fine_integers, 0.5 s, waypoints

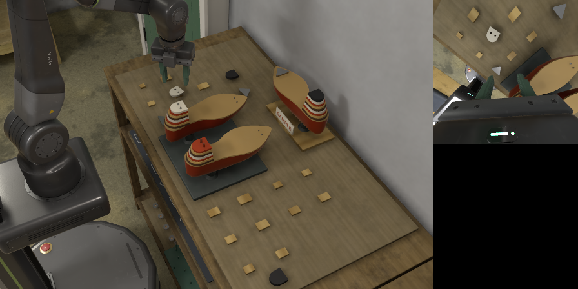R 459 63 1020, 0 0 -100, 78 -63 0, 52. Base. Camera 106 -909 1919, 29 59 -76, 90 -44 0
45915,6293,101973,28317,13523,-19,5174,0,0,0

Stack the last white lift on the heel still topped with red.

49356,15639,94035,31034,4649,-50,5174,14,4,5
